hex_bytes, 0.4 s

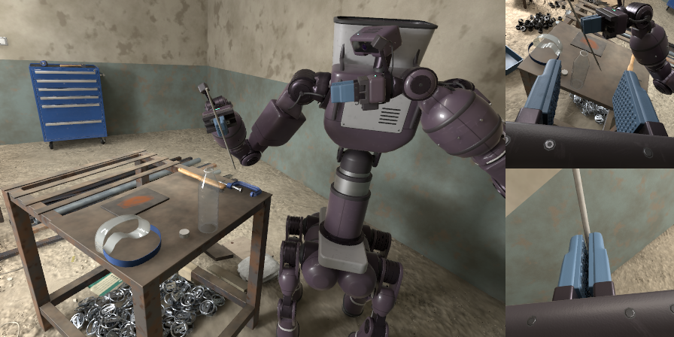R -74 221 822, 16 13 -98, -94 32 -12, 4. L 210 89 735, -94 21 27, 27 -3 96, 52. Camera 577, 3 38 92, 100 -7 0

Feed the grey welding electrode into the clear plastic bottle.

7E15C088BADDA086B9FFF8B08739F57E87B2828729
